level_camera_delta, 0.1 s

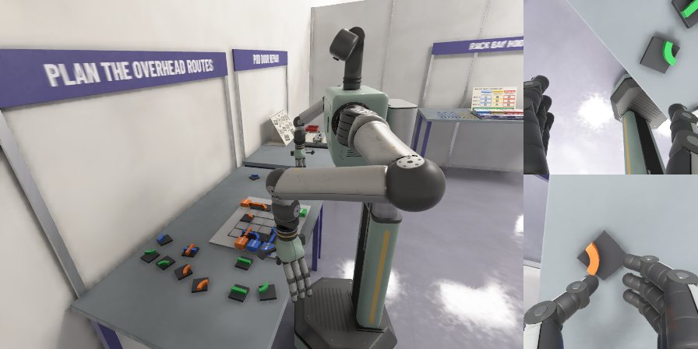R 213 665 1521, 0 100 -6, -1 -6 -100, 26, tips 0 -23 145, 23 21 146, 0 21 146, -23 21 147. L 48 587 555, 2 100 -5, -36 5 93, 126, tips 0 76 145, 23 -74 147, 0 -74 147, -23 -74 147. Base. Camera 1550, -2 41 91, 100 6 0

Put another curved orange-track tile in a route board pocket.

R512506519501511500501t500500500i500500500m500500500r500501500 L500500500500500500500 B500500500
